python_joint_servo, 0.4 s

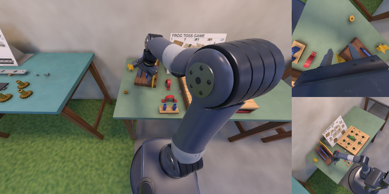R joints -17 18 82 11 73 -128, 468 164 145, 7 21 -98, 62 76 21, 52. Torso joints 304. Base. Head 0 53. Camera 15 154 561, 60 0 -80, 0 -100 0
arm.servo_j([-0.289, 0.315, 1.439, 0.193, 1.265, -2.227])
arm.gripper.move(0.052)
torso.move(0.304)
base.move(0.000, 0.000, 0.000)
head.move(0.000, 0.926)

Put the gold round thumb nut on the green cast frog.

arm.servo_j([-0.515, 0.512, 1.324, 0.080, 1.261, -2.528])
